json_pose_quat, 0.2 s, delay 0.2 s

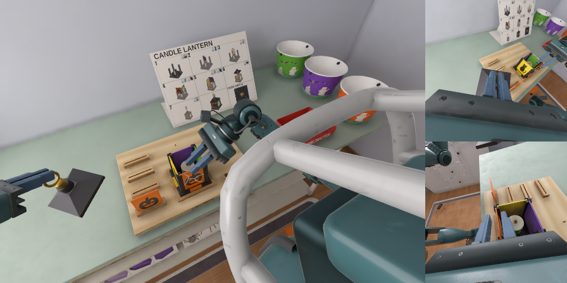R 440 34 943, 0 80 -60, 100 0 1, 22. L 473 339 1065, 59 -59 -55, -70 -71 0, 5. Camera 97 124 1428, 61 -28 -74, -45 -89 -3
{"right": {"position": [0.440, 0.034, 0.943], "rotation": [0.316, -0.630, -0.633, -0.320], "gripper": 0.022}, "left": {"position": [0.473, 0.339, 1.065], "rotation": [0.179, 0.815, -0.336, 0.437], "gripper": 0.005}}

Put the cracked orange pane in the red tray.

{"right": {"position": [0.440, 0.041, 0.921]}, "left": {"position": [0.473, 0.339, 1.066], "gripper": 0.000}}
